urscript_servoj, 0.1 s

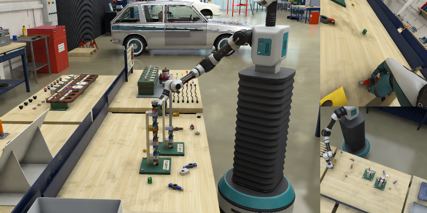R joints -5 50 66 61 -32 -10, 354 -622 758, 0 0 -100, 97 -24 0, 11, tips 15 26 124, 16 60 125, 7 44 64, -10 41 57, -22 41 52. Torso joints 411. Base. Camera 2166 719 1587, -76 -57 -32, -59 80 -1
servoj([-0.0949, 0.8681, 1.1453, 1.0587, -0.5639, -0.1776])
rq_move(225)
set_thumb([0.015, 0.026, 0.124])
set_index([0.016, 0.060, 0.125])
set_middle([0.007, 0.044, 0.064])
set_ring([-0.010, 0.041, 0.057])
set_little([-0.022, 0.041, 0.052])
set_torso([0.411])
set_base([0.000, 0.000, 0.0000])

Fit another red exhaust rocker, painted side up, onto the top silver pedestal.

servoj([-0.1482, 0.9133, 1.2198, 1.0433, -0.5660, -0.0913])
rq_move(255)
set_thumb([0.016, 0.039, 0.121])
set_index([0.017, 0.049, 0.122])
set_middle([0.007, 0.044, 0.063])
set_ring([-0.010, 0.042, 0.057])
set_little([-0.021, 0.041, 0.052])
